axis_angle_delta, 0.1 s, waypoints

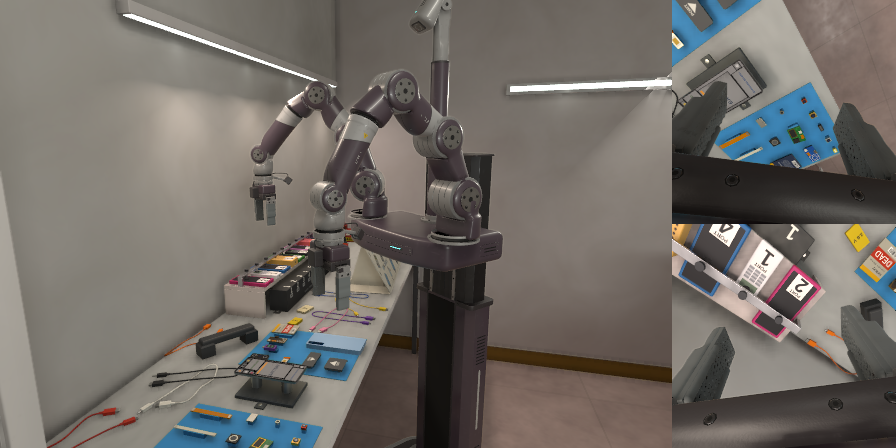R 322 -433 1130, 0 0 -100, 0 100 0, 94. L 414 166 1059, 0 0 -100, 0 100 0, 94. Base. Camera 872 955 1408, -51 -84 -20, -86 52 -1

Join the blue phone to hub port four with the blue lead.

right position: 0.1 0.0 0.0
left position: 0.0 0.0 0.0; rotation: -0.53 -0.85 0.03 0.1
base: -0.1 -0.1 -0.5
